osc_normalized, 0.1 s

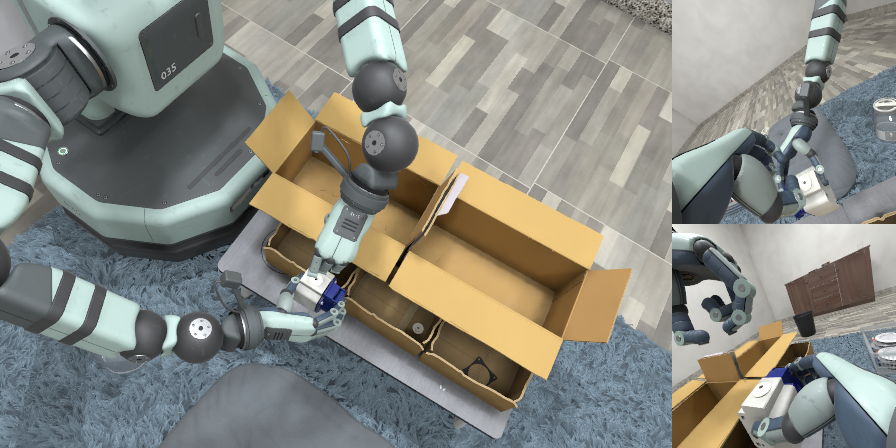R 538 -165 399, -5 94 -35, 100 4 -1, 61, tips 13 4 104, 18 78 105, 4 78 105, -10 78 102. L 517 -151 486, -20 -8 -98, -30 95 -2, 10, tips 15 -23 90, 15 -56 91, 5 -37 62, -8 -34 55. Camera 657 -422 1175, -19 42 -89, 82 57 10

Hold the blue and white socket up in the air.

[0.000, 0.000, 0.000, 0.000, 0.000, 0.000, -0.15, 0.000, 0.000, 0.000, 0.000, 0.000, 0.000, 0.000, 0.000, 0.000, 0.000, 0.000, 0.000, 0.000, 0.000, 0.000, 0.000, 0.000, 0.000, 0.74, 0.000, 0.000, 0.000, 0.000, 0.000, 0.000, 0.000, 0.000, 0.000, 0.000, 0.000, 0.000]
